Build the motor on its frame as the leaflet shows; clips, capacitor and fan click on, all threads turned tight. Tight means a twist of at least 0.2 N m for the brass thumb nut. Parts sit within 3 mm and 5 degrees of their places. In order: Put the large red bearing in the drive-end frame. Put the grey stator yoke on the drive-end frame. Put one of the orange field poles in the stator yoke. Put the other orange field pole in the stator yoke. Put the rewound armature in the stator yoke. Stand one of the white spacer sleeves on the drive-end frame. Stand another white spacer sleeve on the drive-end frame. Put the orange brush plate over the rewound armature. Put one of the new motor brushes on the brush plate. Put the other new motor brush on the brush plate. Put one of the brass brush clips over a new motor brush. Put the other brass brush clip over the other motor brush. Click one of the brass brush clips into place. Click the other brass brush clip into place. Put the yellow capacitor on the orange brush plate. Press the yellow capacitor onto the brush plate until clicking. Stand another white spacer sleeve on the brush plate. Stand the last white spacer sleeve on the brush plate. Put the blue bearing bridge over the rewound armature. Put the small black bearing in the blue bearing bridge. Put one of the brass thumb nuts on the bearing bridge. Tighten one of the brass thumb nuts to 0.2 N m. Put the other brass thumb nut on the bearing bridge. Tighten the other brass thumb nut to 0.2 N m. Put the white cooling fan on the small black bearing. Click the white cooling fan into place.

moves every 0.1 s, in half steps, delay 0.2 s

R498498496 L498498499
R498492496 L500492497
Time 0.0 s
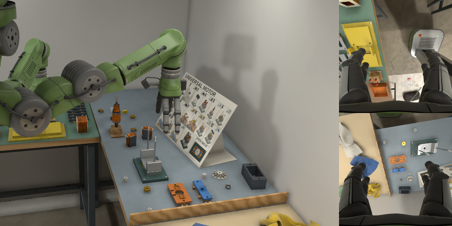C525 R509643555500600500480500598126t518426647i518574647m482574647r482426647e450597507 L382678629500600500520500402126t518574647i518426647m482426647r482574647e373638556

R497478498e502480501 L498480496e500482500
R497462498e502466501 L498464496e500466500
R498450496e502454501 L497450498e500456503
R498452496e502454501 L497450498e500454503
R498458496e502458501 L498458499e500458500
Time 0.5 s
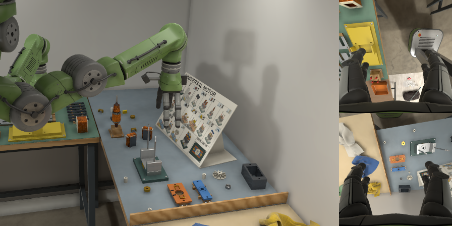C525 R509637555500600500480500598126t518426647i518574647m482574647r482426647e450591507 L382671629500600500520500402126t518574647i518426647m482426647r482574647e373632556

R497472498e500470500 L498472499e500470500
hold
hold
R500500497
hold
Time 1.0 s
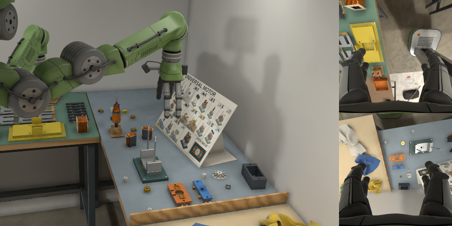C525 R509631555500600500480500598126t518426647i518574647m482574647r482426647e450584507 L382665629500600500520500402126t518574647i518426647m482426647r482574647e373625556

hold
R495504476t500504500i500496500m500496500r500504500 L512498511500518500500
R493514452t500510500i500490500m500490500r500510500e497510488 L529498529500540500500e505504536
R493524428t500512500i500489500m500489500r500511500e494504481 L546498542501562498500e511504553
R493528412t500510500i500489500m500489500r500511500 L560498547501578498500e514502558
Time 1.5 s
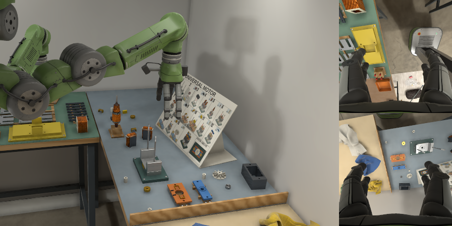C525 R508632551500600500480500598121t518431647i518569647m482569647r482431647e449586504 L385665633500600500506500400126t518574647i518426647m482426647r482574647e373625560

R489532400t500507500i500489500m500489500r500511500 L569498541501588498500
R488536394t500505500i500489500m500489500r500511500 L576498529501592498500
R490536393t500505500i500489500m500489500r500511500 L579496514501594498500
R490538393t500506500i500490500m500490500r500510500e487520468 L580496499501596498500e523496522
R490536393t500507500i500496500m500496500r500504500 L582496486501596498500e523500512
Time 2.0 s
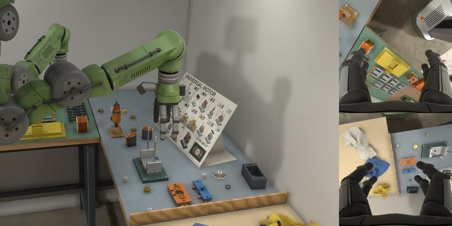C525 R507641526501600500480500598091t518444647i518551647m482551647r482449647e441596488 L404665642500600499434499425126t518574647i518426647m482426647r482574647e378623572

R490536393t500508500i500496500m500496500r500504500 L582498476501594498500e522502507
R490538393t500500499i500499500m500499500r500501500 L576498471501586498500
R491536394t500509500i500480498m500480498r500520498 L566496474501574498500
R491536394t500500499i500499500m500499500r500501500 L550496482501556498500
R490536396t500502500i500499500m500499500r500501500 L532498487500538497500
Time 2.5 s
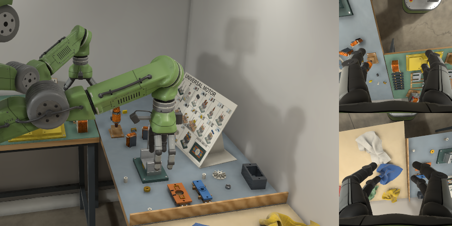C525 R504651498500600500480500598073t518452647i518542647m482542647r482458647e432603474 L424665637499600500400499496126t518574647i518426647m482426647r482574647e384622574

R490536396t500501500i500508500m500508500r500492500 L515498493498520499500
R490534398 L502498497
R492532407
R492528417
R494522438
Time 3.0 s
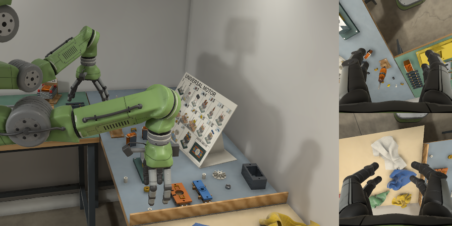C525 R503660472500600500480500598071t518456647i518543647m482543647r482457647e426609463 L429665635500600499401500515126t518574647i518426647m482426647r482574647e386622575

R495514459
R495506479
R498500493500500500500
R498498499
hold
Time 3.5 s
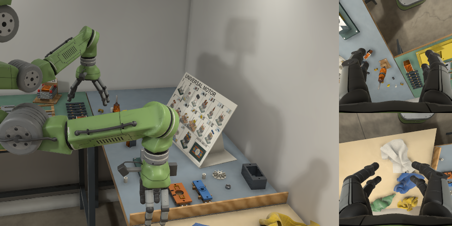C525 R502664462500600500480500598071t518456647i518544646m482544646r482456646e425610461 L429665635500600500401500514126t518574647i518426647m482426647r482574647e386622575

hold
hold
R497498498
L497498498
hold
hold
L498498499
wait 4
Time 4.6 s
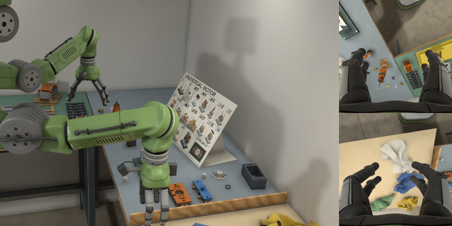C525 R502664462500600500480500598071t518456647i518544646m482544646r482456646e425610460 L429665635500600500401500514126t518574647i518426647m482426647r482574647e386622575

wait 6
B502502500
B507507502
B514515504
L502502504500500500500 B521523505
B528531507
B534537509
B539542510
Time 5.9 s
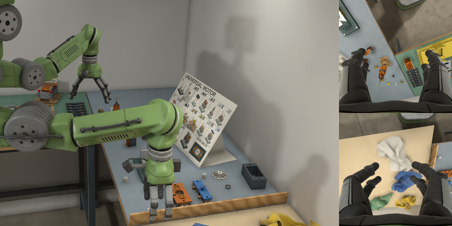C525 R506664471500600501479499598071t518456647i518544646m482544646r482456646e432610472 L432664643500600500401500513126t518574647i518426647m482426647r482574647e391622586

B542546511
B545550511
B546551512
B546551512
B545550512
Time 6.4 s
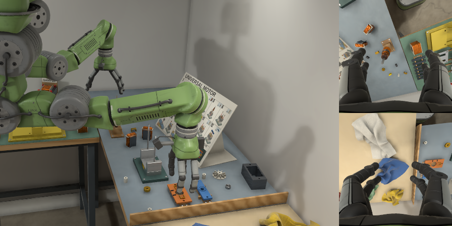C525 R525664505500600500475500597071t518456647i518544646m482544646r482456646e450610503 L444665674500600500400500509126t518574647i518426647m482426647r482574647e405622615

L496498499 B544548511
B541544510
B536539509
B530534508
B524527507
